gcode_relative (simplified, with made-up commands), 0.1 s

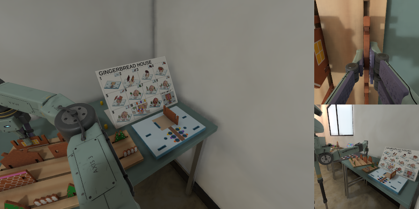R 769 413 63, 1 1 -100, 100 7 2, 7. Base. Camera 242 -20 539, 80 -19 -57, -23 -97 0

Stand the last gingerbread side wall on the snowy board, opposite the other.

G91 G1 X0.0 Y0.0 Z8.0 A0.0 B0.0 C0.0 S0.0
